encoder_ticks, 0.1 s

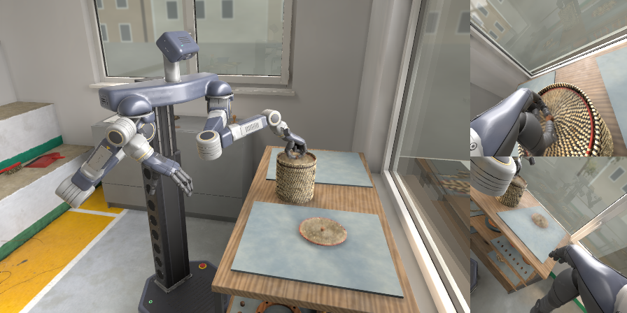R joints 82 64 -50 119 95 -99 -15, 360 -279 262, 2 3 -100, 71 70 3, 96, tips 15 -12 123, 21 106 124, 4 106 125, -13 107 122, -28 104 102. L joints -49 76 85 122 -72 -62 -13, 411 365 180, 3 6 -100, -50 -86 -6, 2, tips 18 -34 107, 18 -57 109, 6 -45 62, -10 -43 56, -22 -42 51. Torso joints 631. Base. Camera 1123 -783 752, -64 67 -39, 73 69 -1
2980,2774,1484,3398,3125,920,1877,96,15,-12,123,21,106,124,4,106,125,-13,107,122,-28,104,102,1496,2915,3016,3433,1229,1348,1900,2,18,-34,107,18,-57,109,6,-45,62,-10,-43,56,-22,-42,51,631,0,0,2048

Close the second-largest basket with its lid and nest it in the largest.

2980,2772,1482,3398,3124,921,1877,96,15,-12,123,21,106,124,4,106,125,-13,107,122,-28,104,102,1495,2916,3022,3431,1232,1352,1900,0,19,-38,105,19,-52,107,6,-44,63,-10,-43,56,-21,-41,51,631,0,0,2048
